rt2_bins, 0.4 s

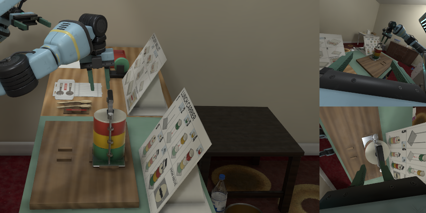R 609 -137 294, 14 -1 -99, 99 1 14, 40. L 344 383 351, 66 -75 -7, -75 -67 5, 110. Base. Camera 588 -1605 883, 14 90 -41, 99 -12 8

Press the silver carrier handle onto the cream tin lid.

0 90 128 130 129 92 128 161 128 128 128 128 128 128 0 128 128 128
